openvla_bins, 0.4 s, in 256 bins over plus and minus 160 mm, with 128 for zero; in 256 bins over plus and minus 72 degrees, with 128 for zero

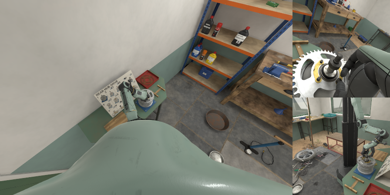R -27 8 994, 10 42 90, 98 9 -15, 5, tips 22 39 129, 24 74 131, 8 53 87, -14 50 77. Base. Head -3 58. Camera 992, 0 -53 -85

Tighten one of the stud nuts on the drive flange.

129 130 131 128 104 90 11 128 128 128 128 128 128 128 128 129 128 128 129 128 128 128 128 128
